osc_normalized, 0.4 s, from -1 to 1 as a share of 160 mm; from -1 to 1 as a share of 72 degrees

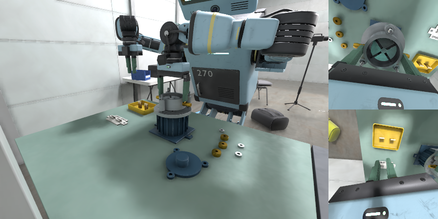R 429 -297 221, -1 0 -100, -30 95 0, 18. L 477 -1 155, 0 -1 -100, 1 -100 1, 104. Base. Camera 915 335 311, -71 -61 -36, -65 76 -1

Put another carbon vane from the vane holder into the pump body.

[0.000, 0.000, 0.000, 0.000, 0.000, 0.000, 0.68, 0.001, -0.001, -0.062, 0.000, 0.000, 0.000, -0.63, 0.000, 0.000, 0.000]
